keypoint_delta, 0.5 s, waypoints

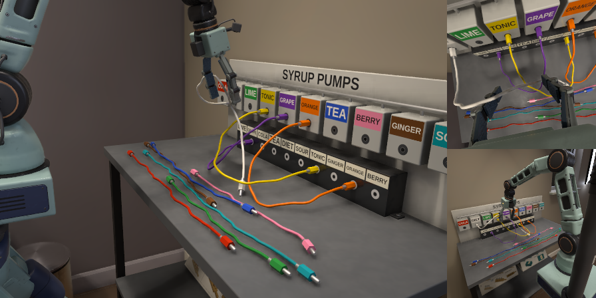R 5 145 1078, 27 95 17, 53 0 -85, 100. Base. Camera 1221, 1 27 96, 100 -2 0

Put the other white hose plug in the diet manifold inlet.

R522529489379507409413506435 B500500500
